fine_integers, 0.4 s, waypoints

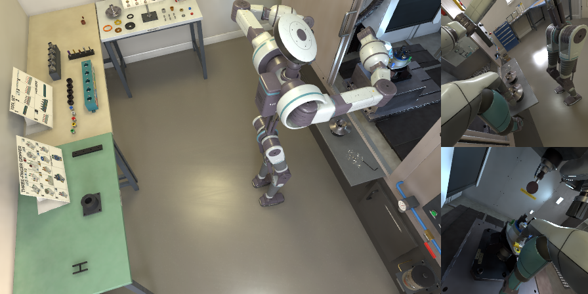R 773 208 293, 18 -6 -98, 93 -32 19, 83, tips 21 -14 152, 22 125 154, 8 54 93. L 372 419 214, 5 1 -100, -6 100 1, 19, tips 22 -31 153, 23 -85 155, 9 -55 93. Base. Camera -615 -1071 1805, 11 52 -84, 96 -28 -5
77261,20843,29305,24294,17285,1641,8288,2118,-1353,15152,2184,12523,15384,849,5427,9303,37200,41909,21359,-955,30905,150,1908,2185,-3054,15347,2254,-8542,15456,871,-5462,9270,0,0,0

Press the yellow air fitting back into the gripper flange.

77118,20940,28869,24293,17292,1639,8481,2154,-1319,15195,2152,13031,15280,840,5426,9370,37195,41909,21357,-955,30905,149,1895,2218,-3087,15340,2241,-8511,15449,863,-5467,9286,-12,4,4
